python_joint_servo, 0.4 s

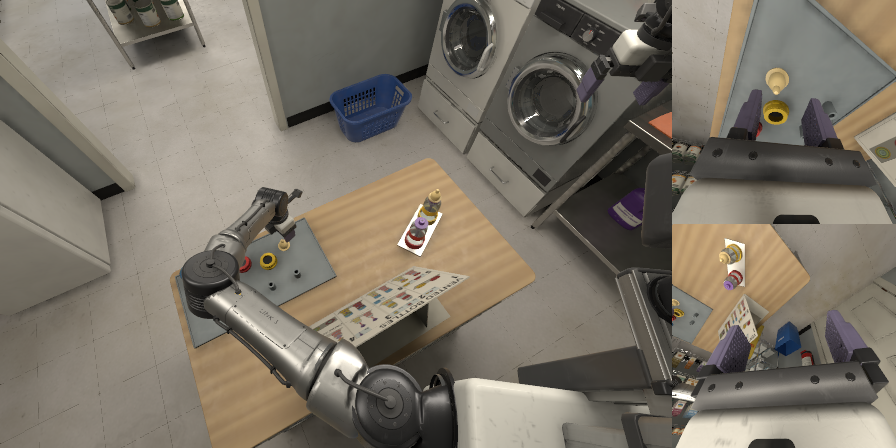R joints 129 15 -121 54 -50 99 -149, 622 -163 583, 0 0 -100, 0 -100 0, 94. L joints 80 68 -109 77 93 -62 -28, 497 552 109, 0 0 -100, -60 -80 0, 51. Torso joints 551. Base. Camera 47 287 1002, 48 10 -87, 13 -99 -4
right.servo_j([2.248, 0.270, -2.105, 0.943, -0.870, 1.721, -2.594])
right.gripper.move(0.094)
left.servo_j([1.404, 1.178, -1.897, 1.343, 1.624, -1.086, -0.482])
left.gripper.move(0.051)
torso.move(0.551)
base.move(0.000, 0.000, 0.000)

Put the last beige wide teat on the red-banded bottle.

left.servo_j([1.345, 1.164, -1.893, 1.280, 1.636, -1.037, -0.521])
